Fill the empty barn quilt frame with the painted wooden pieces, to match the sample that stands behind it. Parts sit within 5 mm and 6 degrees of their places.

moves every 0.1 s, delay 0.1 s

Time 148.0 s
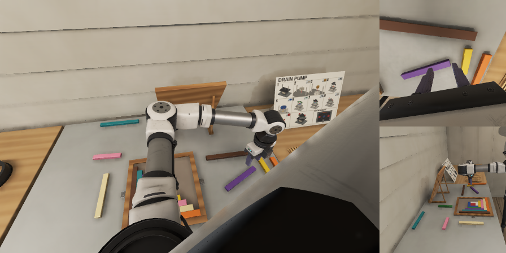C547 R571650337500600496590501543046e481582334

R534518506503514500500
R520519504502509499500
R507519502
R500515501
R499509500
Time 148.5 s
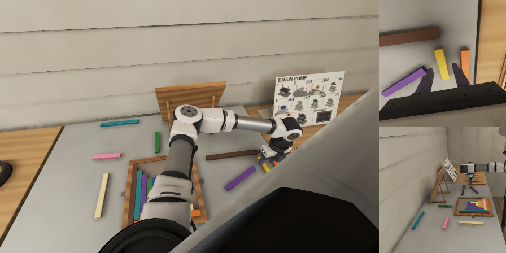C547 R586659340500600500597500524046e498586334

R499504500
hold
hold
R500500500500500500485
R501500500500500500467
hold
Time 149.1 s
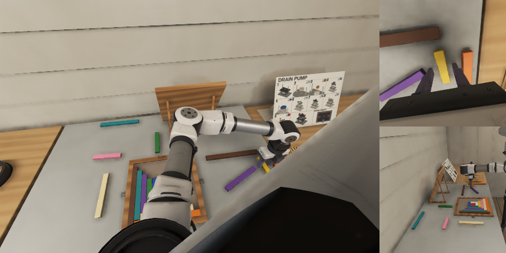C547 R586661340500600500597500524046e498587334

hold
hold
hold
hold
R500499500
R500492500
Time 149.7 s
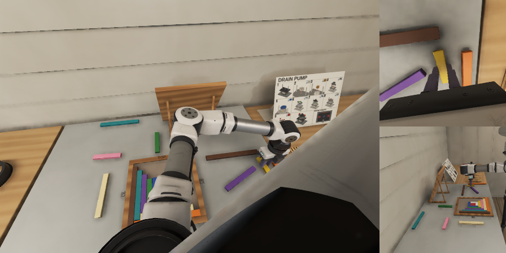C547 R586661340500600500597500524021e498587334

R498483500
R492475499500500501500
R483471497500501502500
R468475493499501503500
R454482490499501504500
